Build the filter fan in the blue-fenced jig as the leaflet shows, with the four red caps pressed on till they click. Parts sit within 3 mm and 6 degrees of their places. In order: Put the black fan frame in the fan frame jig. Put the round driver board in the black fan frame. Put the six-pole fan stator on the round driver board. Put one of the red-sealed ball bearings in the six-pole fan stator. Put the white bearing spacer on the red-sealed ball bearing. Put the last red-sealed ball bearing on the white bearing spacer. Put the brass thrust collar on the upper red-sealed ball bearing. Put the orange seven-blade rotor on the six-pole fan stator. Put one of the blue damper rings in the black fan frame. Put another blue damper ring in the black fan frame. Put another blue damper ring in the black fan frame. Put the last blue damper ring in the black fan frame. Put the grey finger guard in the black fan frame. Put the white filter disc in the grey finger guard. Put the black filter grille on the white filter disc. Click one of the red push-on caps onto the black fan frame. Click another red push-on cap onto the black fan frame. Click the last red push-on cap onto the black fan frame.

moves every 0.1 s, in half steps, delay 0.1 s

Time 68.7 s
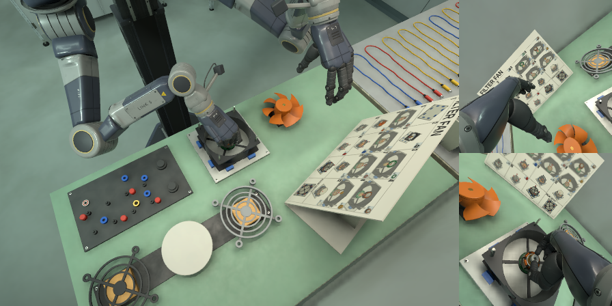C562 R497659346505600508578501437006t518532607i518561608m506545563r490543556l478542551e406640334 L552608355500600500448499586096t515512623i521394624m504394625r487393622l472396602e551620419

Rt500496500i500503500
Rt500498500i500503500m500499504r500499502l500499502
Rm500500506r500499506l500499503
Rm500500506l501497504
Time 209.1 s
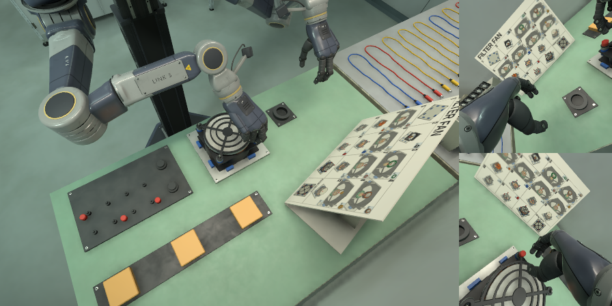C562 R511639337500600500578500438022t515529624i524565625m506565625r490540566l479540559e421597320 L561632391500600499448501586062t515492624i523415625m506415625r490460566l478461560e544635469

R408494446e400502482
R406496446l500499501e396508490
R406498446e392508498
R406498446
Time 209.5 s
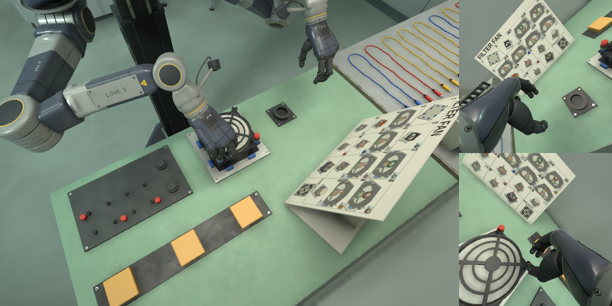C562 R494639327500600500578500438022t515529624i524565625m506565625r490540566l479539559e399597316 L561632390500600500448501586062t515492624i523415625m506415625r490460566l478461560e544635469

R406498446
R406500446e398512524
R406500446e404508532
R406502446500502502500e408514538
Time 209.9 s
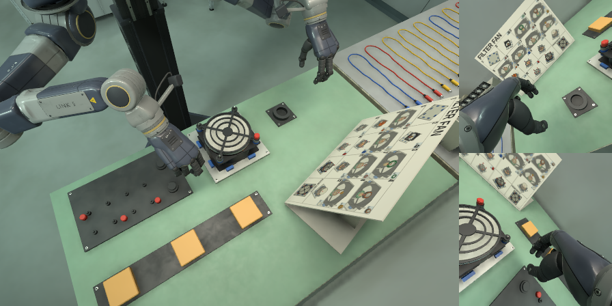C562 R470639313500600500578500438022t515529624i524565625m506565625r490540566l479539560e375600320 L561632390500600500448501586062t515492624i523415625m506415625r490460566l478461560e544635469

R408504446e416514542
R408506446500500500500e426516546
R408510446e430518550
R412516448e442518548
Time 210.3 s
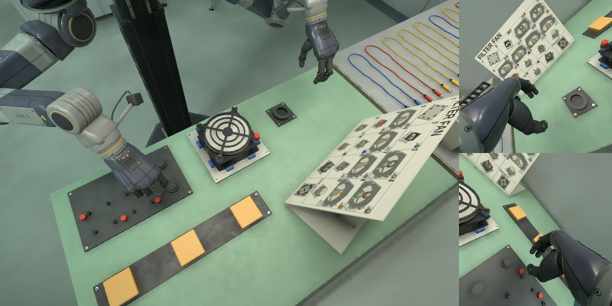C562 R450640300500600500578500437022t515529624i524565625m506565625r490540566l479539560e355603330 L561632390500600500448501586062t515492624i523415625m506415625r490460566l478461560e544635469

R416520450e454520544
R426526458e466522538
R436530464e476524532
R452534472e482522526
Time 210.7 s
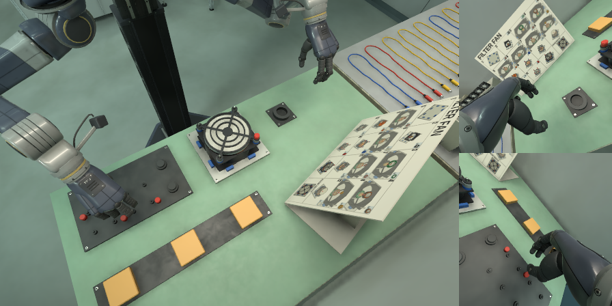C562 R433645290500600500578500437022t515529624i524565625m506565625r490540566l479539560e344608340 L561632390500600500448501586062t515492624i523415625m506415625r490460566l478461560e544635469

R464538480
R478538490
R490532496
R496516500
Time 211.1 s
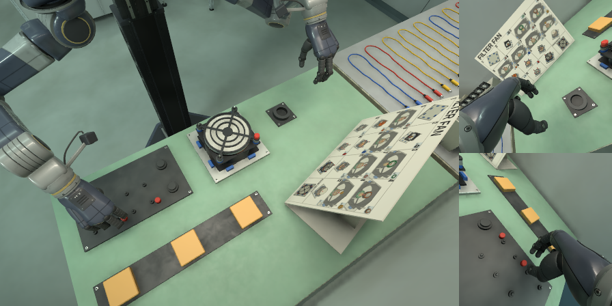C562 R426653286500600500578500437022t515529624i524565625m506565625r490540566l479539560e341613345 L561632390500600500448501586062t515492624i523415625m506415625r490460566l478461560e544635469

R498504502
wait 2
R500498502
hold
R502498502
R502498504
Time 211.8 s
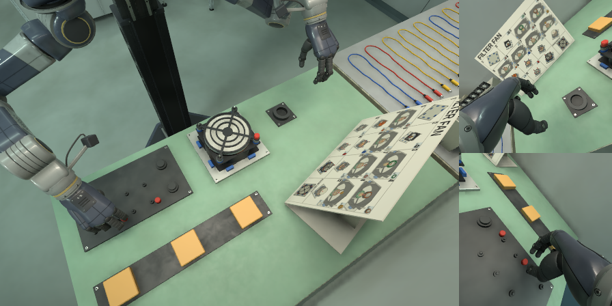C562 R426655286500600500578500437022t515529624i524565625m506565625r490540566l479539560e341615345 L561632390500600500448501586062t515492624i523415625m506415625r490460566l478461560e544635469

hold
hold
hold
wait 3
R500518502
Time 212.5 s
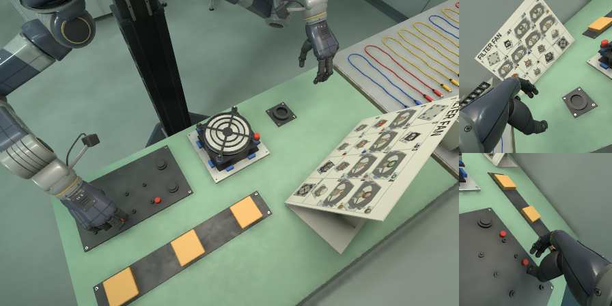C562 R426655286500600500578500437022t515529624i524565625m506565625r490540566l479539560e341615345 L561632390500600500448501586062t515492624i523415625m506415625r490460566l478461560e544635469

R500536500
R498540500e502518506
R498536502e502514506
R498522502e502510504
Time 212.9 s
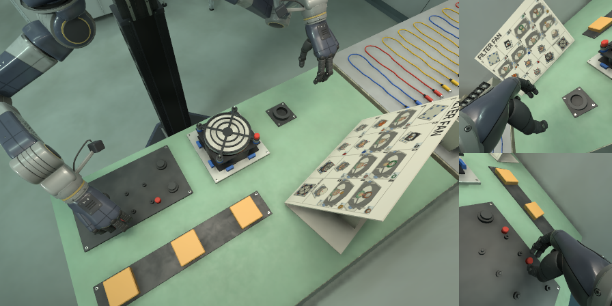C562 R426661286500600500578500437022t515529624i524565625m506565625r490540566l479539560e342618346 L561632390500600500448501586062t515492624i523415625m506415625r490460566l478461560e544635469

R500510502t500503500i500496500m500496500e502504500
Rt500504500i500495500
R500502502t500504500i500495500m500496500
Rt500504500i499494500m500496500
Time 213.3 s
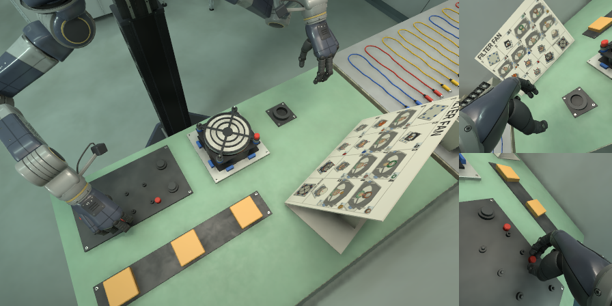C562 R426665286500600500578500437015t515531624i524561626m506562625r490540566l479539560e342619347 L561632390500600500448501586062t515492624i523415625m506415625r490460566l478461560e544635469

Rt500503500i500494500m500496500
Rt500504500i500494500m500496500
Rt500499500i500499499m500495500
Rt500502500i499497499m500499500
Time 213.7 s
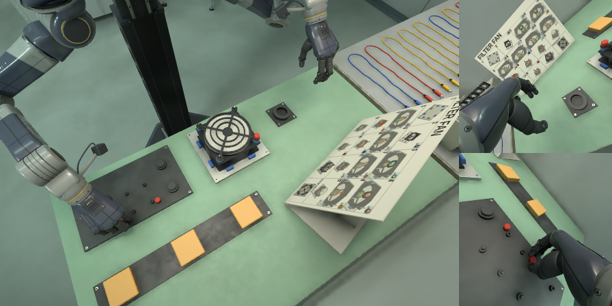C562 R426665286500600500578500437010t515533625i525557626m506558625r490540566l479539560e342619347 L561632390500600500448501586062t515492624i523415625m506415625r490460566l478461560e544635469

Rt501507498i499495499m500498499r500500499l500501499
Rt501513496i499493498m500498498r500500497l501500497
Rt501511497i499495498
Rt501511497i498494498m500496498r500500497l501500497
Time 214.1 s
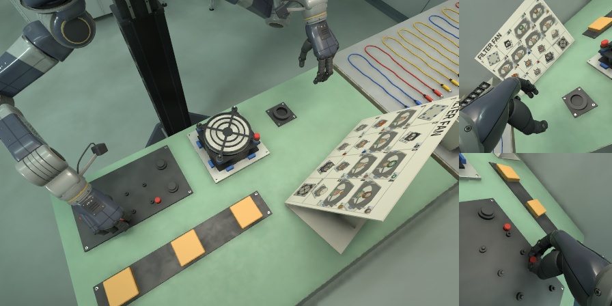C562 R426665286500600500578500437008t515534624i525555626m506558625r490540564l479539558e342619347 L561632390500600500448501586062t515492624i523415625m506415625r490460566l478461560e544635469

Rm500494498r500500497l501500497
R498498502i498493498r500500497
R498494502t502511497r500500497l500500498
R500486500r500500497l500500498
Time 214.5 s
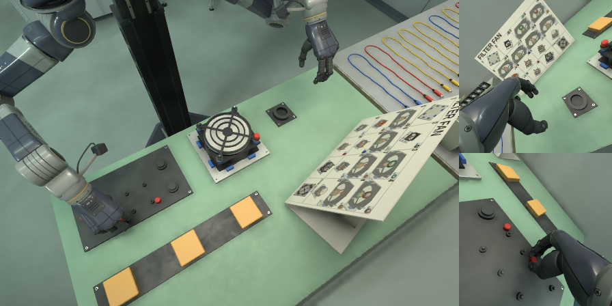C562 R426665286500600500578500437007t514534624i524555626m506558625r490540561l480539555e342619347 L561632390500600500448501586062t515492624i523415625m506415625r490460566l478461560e544635469

R500470502l500500498
R502454504t502512496m500494497r500501497l500501498
R508444506
R514440510
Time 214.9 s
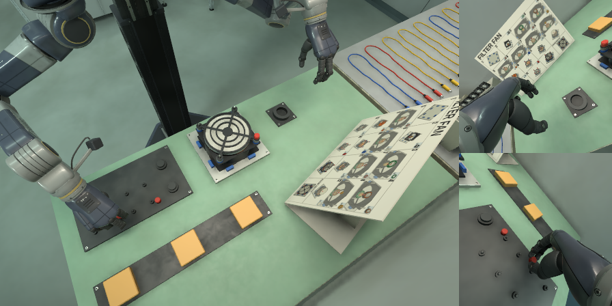C562 R426659286500600500578500437007t515534624i524555626m506557625r490540558l479539553e342616346 L561632390500600500448501586062t515492624i523415625m506415625r490460566l478461560e544635469

R522444516t502513496r499501499l500501499e504466480
R532452522e510466476
R542458528r500502499l500501499e518472472
R550462532i498493497e524476468
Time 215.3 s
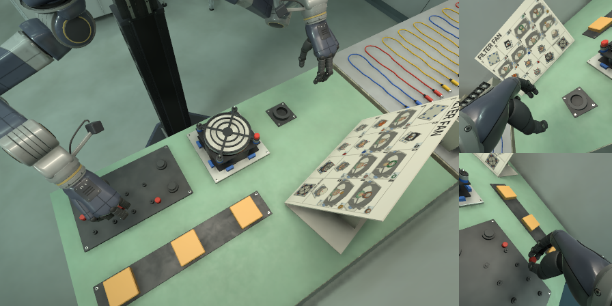C562 R431647289500600500578500437007t515534624i524555626m506557625r490541557l478541551e343610342 L561632390500600500448501586062t515492624i523415625m506415625r490460566l478461560e544635469

R558470536t503514496m499493497l500501500e532478464
R564476540e538480462
R572482544e548482458
R580488550e560482454
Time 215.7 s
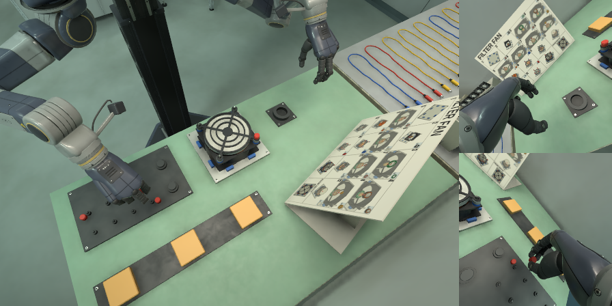C562 R444640297500600500578500437007t515534624i524555626m506557625r490543556l478542551e349604334 L561632390500600500448501586062t515492624i523415625m506415625r490460566l478461560e544635469

R586494554e572484452
R590498556e580488454
R590498556e588488458
R590500558e598490464
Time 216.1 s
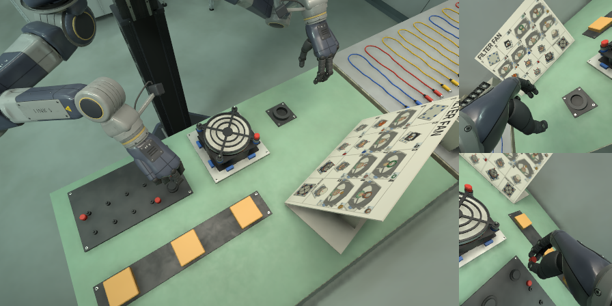C562 R466638309500600500578500437007t515535624i524556626m506557625r490543556l478542551e365601324 L561632390500600500448501586062t515492624i523415625m506415625r490460566l478461560e544635469

R588502556e598488470
R584502552e600490480
R572504544e586494488
R554506536500500498500
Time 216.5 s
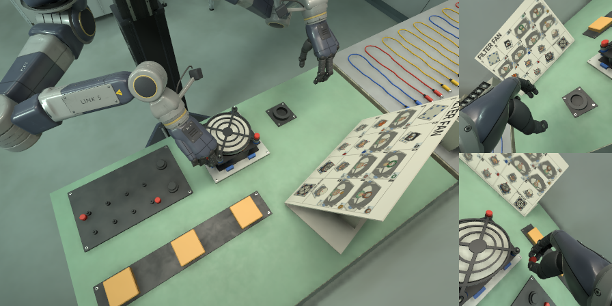C562 R485639321499600500578500437007t516535624i524556626m506557625r490543556l478542551e386598317 L561632390500600500448501586062t515492624i523415625m506415625r490460566l478461560e544635469

R530510522t501513496m500494497
R512514510
hold
R498502500
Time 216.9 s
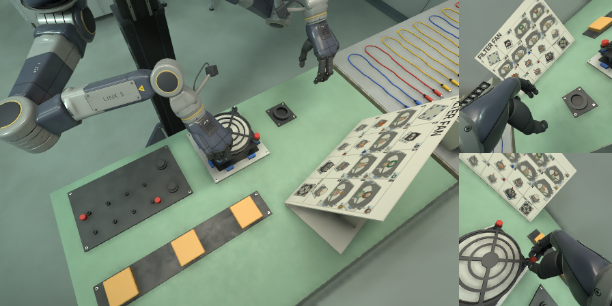C562 R492642325500600500578500437007t515535624i524556626m506557625r490543556l478542551e396599317 L561632390500600500448501586062t515492624i523415625m506415625r490460566l478461560e544635469

hold
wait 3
R496498500
R494500500
hold
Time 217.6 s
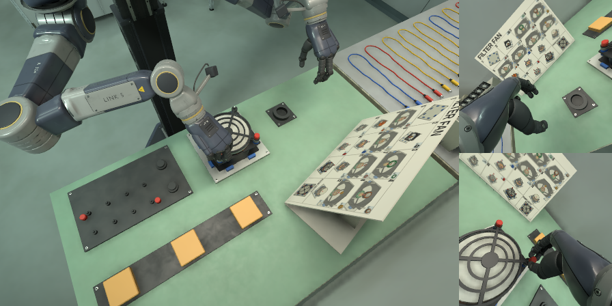C562 R492642325500600500578500437007t515535624i524556626m506557625r490543556l478542551e396599317 L561632390500600500448501586062t515492624i523415625m506415625r490460566l478461560e544635469

hold
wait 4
R500502502t502519493i498490496m500491495
R502506504t502521492i498489496m500490495
R500510504
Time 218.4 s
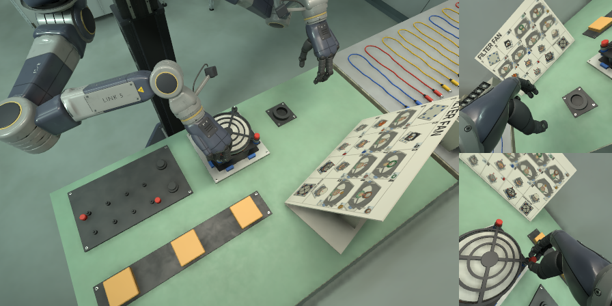C562 R492642325500600500578500437007t515535624i524555626m506557625r490543556l478542551e396599317 L561632390500600500448501586062t515492624i523415625m506415625r490460566l478461560e544635469

R498510502t502521492
R498510502m499489495
R498512502
R498512502
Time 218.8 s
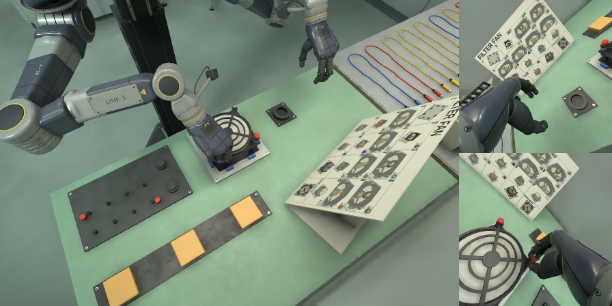C562 R492644325500600500578500437006t515535624i524555626m506557625r490543556l478542551e396601317 L561632390500600500448501586062t515492624i523415625m506415625r490460566l478461560e544635469

R498510500
R498514500
R498518500
R498518500
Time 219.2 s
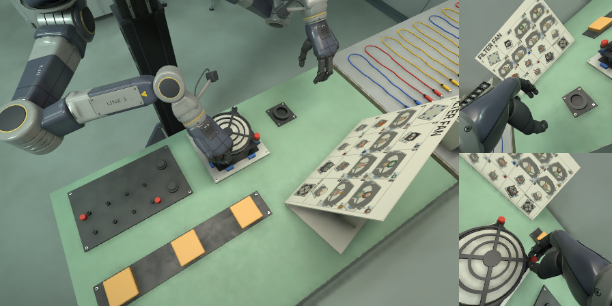C562 R492646325501600499578499437005t514535624i524554625m505557625r490543556l478542551e396602317 L561632391500600499448501586062t515492624i523415625m506415625r490460566l478461560e544635469

R496518500
R496510502t503522492m500492497
R496500502e504492500
R496494502e500486498
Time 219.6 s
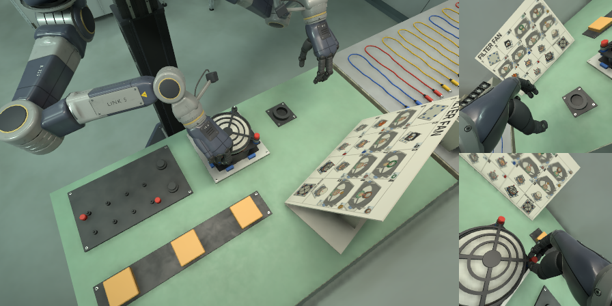C562 R492646325501600499578499437005t515535624i524553625m505556624r490543556l478542551e396602317 L561632391500600499448501586062t515492624i523415625m506415625r490460566l478461560e544635469

R496490502e498490498
R496490500e502494500
R498490500m501490495e502498500
hold
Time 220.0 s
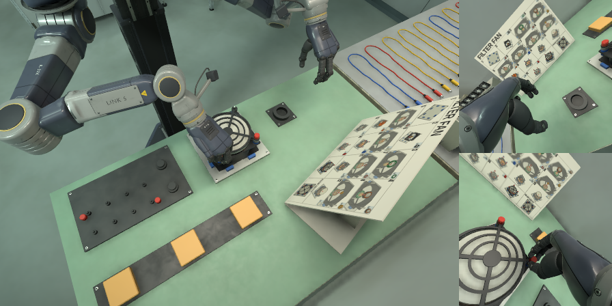C562 R492645325500600500578500437005t515535624i524554626m505557625r490543556l478542551e396600317 L561632390500600500448501586062t515492624i523415625m506415625r490460566l478461560e544635469

hold
hold
hold
R498500502t500511497i498495498m499495498
R498504502t499500500i500499500m500499500
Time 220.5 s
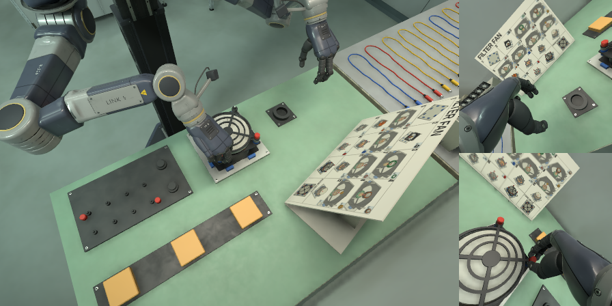C562 R492645325500600500578500437006t516535624i525555626m507557625r490543556l478542551e396600317 L561632390500600500448501586062t515492624i523415625m506415625r490460566l478461560e544635469

Rt500499500i500502500m500502500
Rt501498500i500503500m501503500
Rt501497500i500504500m500504500
Rt500494500i501509500m500507500r500499502l500499501
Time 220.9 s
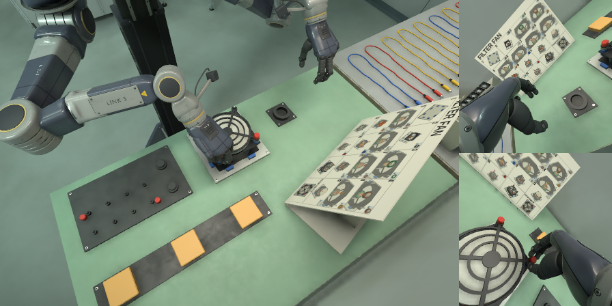C562 R492645325500600500578500437011t515532625i525557626m507560625r490543556l478542551e396601317 L561632390500600500448501586062t515492624i523415625m506415625r490460566l478461560e544635469

Rt500495500i500508500r500497503l500500503
Rt500498500m500503500r500498506l500499503
Ri499502500r500499504l501498506
R496498500r500500503
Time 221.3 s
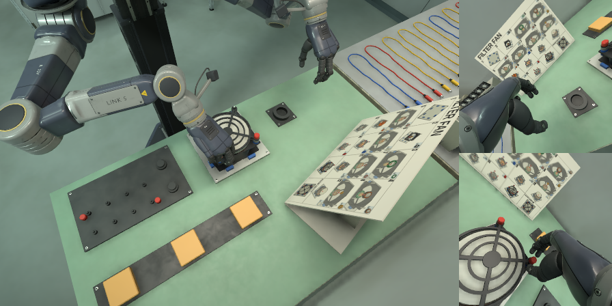C562 R492645325500600500578500437023t515527625i525565626m506566625r490540559l478541553e396601317 L561632390500600500448501586062t515492624i523415625m506415625r490460566l478461560e544635469

R496486500r500500502l500500503
R496474500r500500502l500500502
R492472498r500500502
R484476494500502500500r500500502
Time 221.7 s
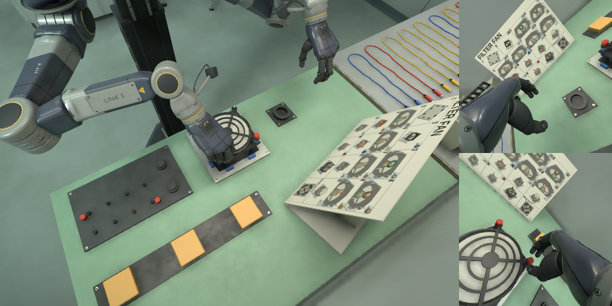C562 R492643325500600500578500437023t515528625i524566626m506566625r490540563l478540558e396600317 L561632390500600500448501586062t515492624i523415625m506415625r490460566l478461560e544635469

R464482480500504500500r500500502
R442490468500506500500e440494504
R424494458500510500500
R414496452500512500500
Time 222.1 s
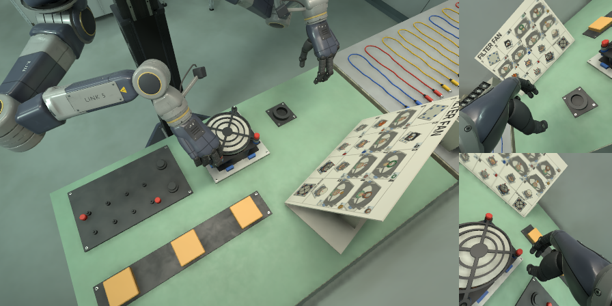C562 R483639320500600500575500434023t515528625i524566626m506566625r490540566l478539559e388598317 L561632390500600500448501586062t515492624i523415625m506415625r490460566l478461560e544635469

R414500452500514500500e418510522
R418502454500514500500e424506526
R428506460500510502500e432508526
R438510466500510500500e444508526
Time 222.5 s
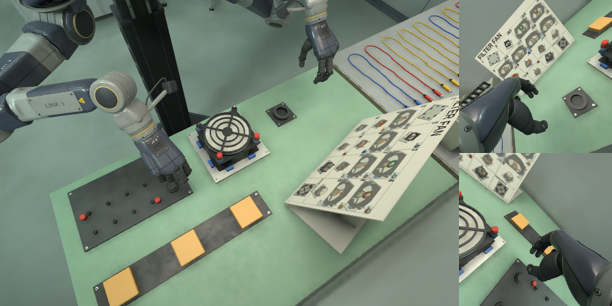C562 R464639309500600500568500427023t515528625i524566626m506566625r490540566l478539559e370600322 L561632390500600500448501586062t515492624i523415625m506415625r490460566l478461560e544635469

R446514470500510500500
R452518472500508502500
R460526478500506500500
R466532482500506500500
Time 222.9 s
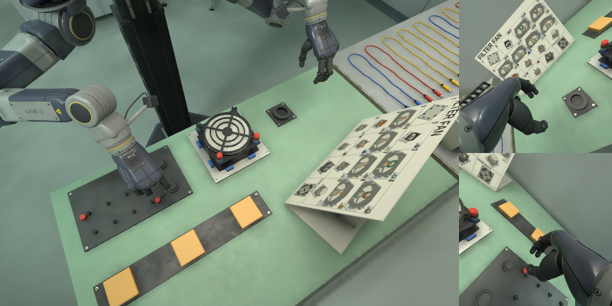C562 R453643302500600500563500423023t515528625i524566626m506566625r490540566l478539559e359602327 L561632390500600500448501586062t515492624i523415625m506415625r490460566l478461560e544635469

R472538486500506500500
R480540490500506500500
R488538494e494516508
R494530498500502500500
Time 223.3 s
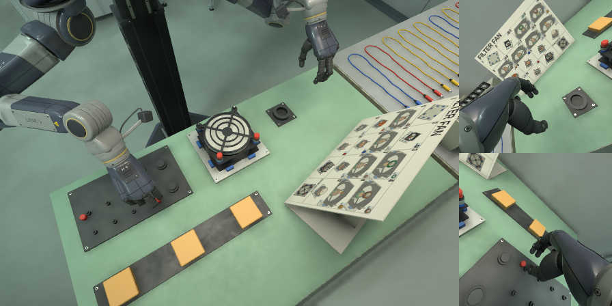C562 R448651299500600500560500420023t515528625i524566626m506566625r490540566l478539559e354608332 L561632390500600500448501586062t515492624i523415625m506415625r490460566l478461560e544635469

R498516502500502500500
hold
hold
hold
hold
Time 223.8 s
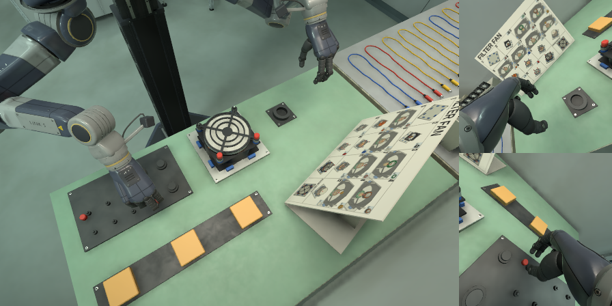C562 R447655299500600500559500419023t515528625i524566626m506566625r490540566l478539559e353610332 L561632390500600500448501586062t515492624i523415625m506415625r490460566l478461560e544635469

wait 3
R498520500498500500500
R498538500
R498542500
R500536500
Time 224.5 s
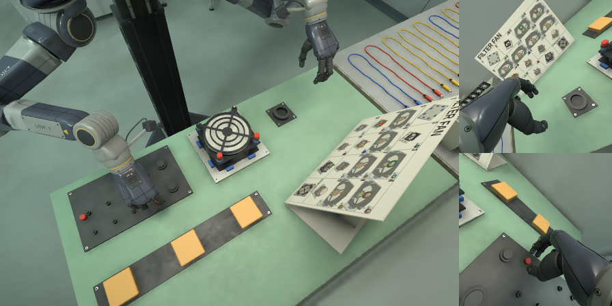C562 R447659299500600500559500419023t515528625i524566626m506566625r490540566l478539559e353612333 L561632390500600500448501586062t515492624i523415625m506415625r490460566l478461560e544635469

R498522502e502508502
R498510502t500505500i500494500m500495500
Rt500506500i500493500
R498502502t500506500i499493500m500494500
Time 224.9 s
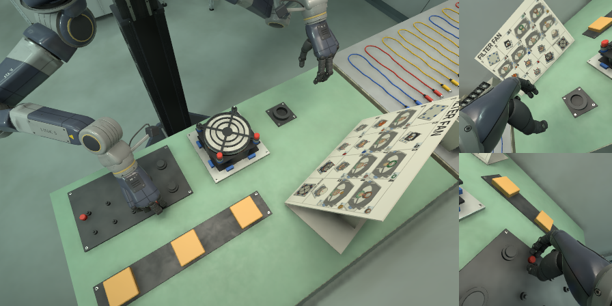C562 R447665299500600500559500419018t515530625i524563626m506563626r490540566l478539559e353615334 L561632390500600500448501586062t515492624i523415625m506415625r490460566l478461560e544635469

Rt500506500i499493500m500494500
Rt500504500i500496500m500494500
Rt500502499i500496499m500499499
Rt500507497i499495497m500498498
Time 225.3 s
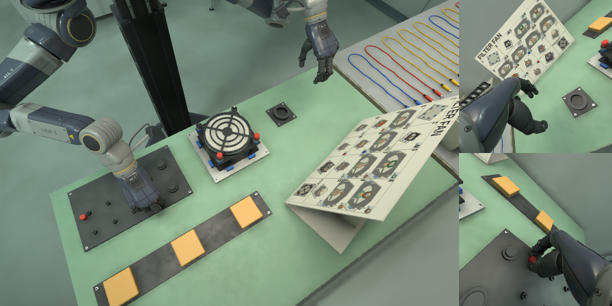C562 R447665299500600500559500419009t515533626i524558627m507558626r490540566l478539559e353615334 L561632390500600500448501586062t515492624i523415625m506415625r490460566l478461560e544635469

Rt501513495i498493497m499496497r500500497l501500498
Rt502516495i498492497m499494498
Rl501500497
Rt502514496m500495498r500500497
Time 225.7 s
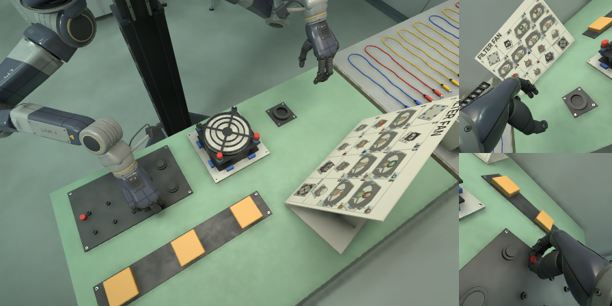C562 R447665299500600500559500419007t515535624i524558626m506557625r491540563l479539557e353615334 L561632390500600500448501586062t515492624i523415625m506415625r490460566l478461560e544635469

Rt502513496i498491497l500500498
Rr500500497l500500498
hold
Rr499500497l500501498
R500500502
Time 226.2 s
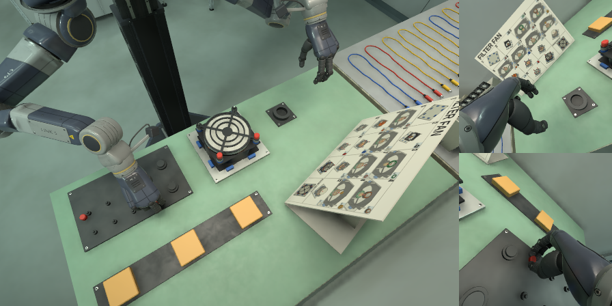C562 R447665299500600500559500419007t515535624i524558626m506557625r490540559l479540554e353615334 L561632390500600500448501586062t515492624i523415625m506415625r490460566l478461560e544635469

Rr500501498l500501498
R500500502
hold
Rr499501499l500501499
hold
R498496502
R498488502r500502499
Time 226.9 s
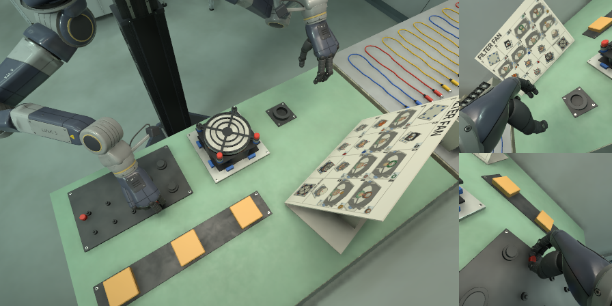C562 R448665299500600500559500419007t515535624i524558626m506557625r490541557l478542552e354615334 L561632390500600500448501586062t515492624i523415625m506415625r490460566l478461560e544635469

R500472502
R502454504
R506444508500498500500e506466484
R510442516500496500500
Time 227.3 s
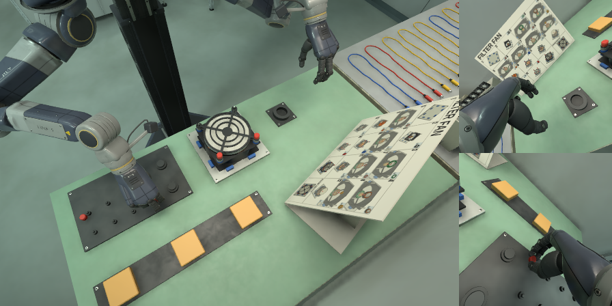C562 R448659299500600500559500419007t515535624i524558626m506557625r490543556l478542551e354613333 L561632390500600500448501586062t515492624i523415625m506415625r490460566l478461560e544635469

R516446524500496500500
R522452530500496500500
R528460538500496500500
R534466544500494500500e534476476
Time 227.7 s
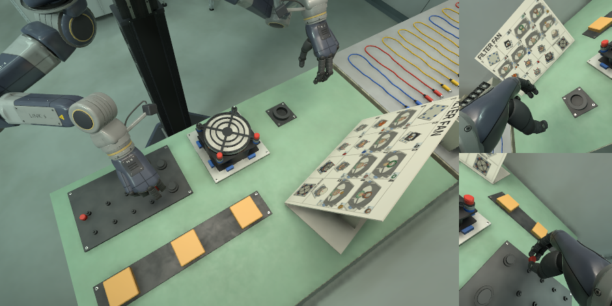C562 R451647304500600499561500421007t515535624i524558626m506557625r490543556l478542551e356606329 L561632390500600500448501586062t515492624i523415625m506415625r490460566l478461560e544635469

R540472552500494500500e542478474
R548474562500494500500e554482470
R554480570500492500500e568482468
R558486578502492500500e578482468
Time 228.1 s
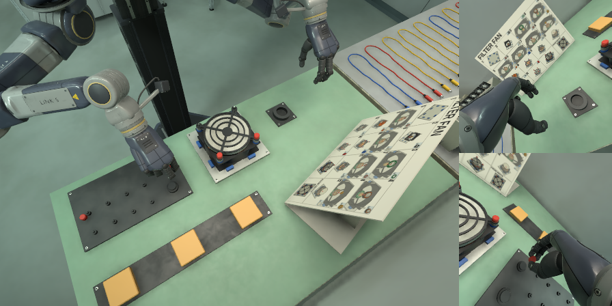C562 R461641315500600499565499424007t515535624i524558626m506557625r490543556l478542551e366602324 L561632390500600500448501586062t515492624i523415625m506415625r490460566l478461560e544635469

R562488580502492500500
R562494580500490500500
R562498582500490500500
R562500582500492500500e606488492
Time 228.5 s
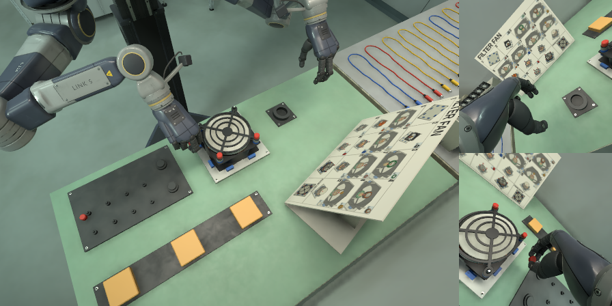C562 R474638332500600500570500429007t515535624i524558626m506557625r490543556l478542551e385599317 L561632390500600500448501586062t515492624i523415625m506415625r490460566l478461560e544635469

R562500580500492500500t503513496i498490497e608486502
R562500582500492500500e608492510
R560502580500492498500e602494518
R558502578500492498500e598496526
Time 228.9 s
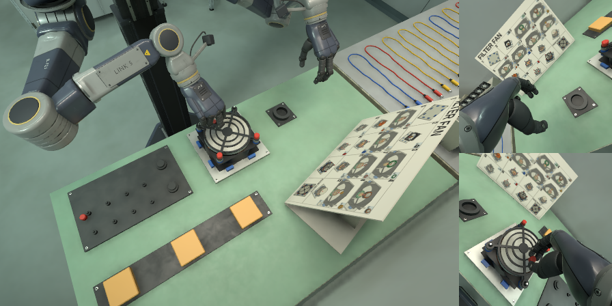C562 R489639350499600500574500433007t515535624i524557626m506557625r490543556l478542551e410596318 L561632390500600500448501586062t515492624i523415625m506415625r490460566l478461560e544635469

R550502568500494500500e582498526
R540504554500496500500e564504526
R526508536e540506518
R510516520502498498500e518508510
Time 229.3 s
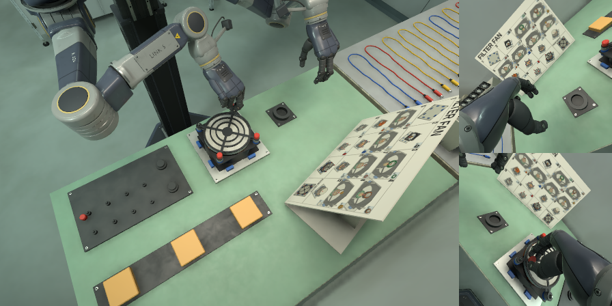C562 R501639365499600499577500437007t515535624i524557626m506557625r490543556l478542551e428596324 L561632391500600500448501586062t515492624i523415625m506415625r490460566l478461560e544634469

R502512508
R498504502
hold
hold
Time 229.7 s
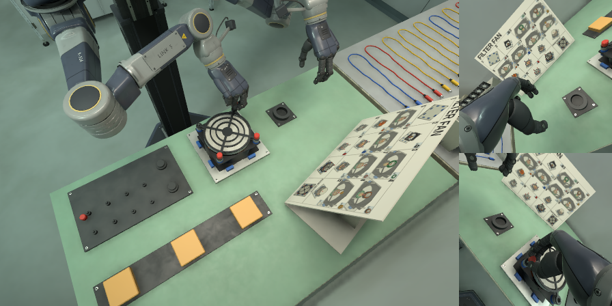C562 R503642368500600500578500437007t515535624i524557626m506557625r490543556l478542551e431597325 L561632390500600500448501586062t515492624i523415625m506415625r490460566l478461560e544635469

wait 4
R496498500
R496498500498500500500i497489496m500496498
hold
R498498500500500500500
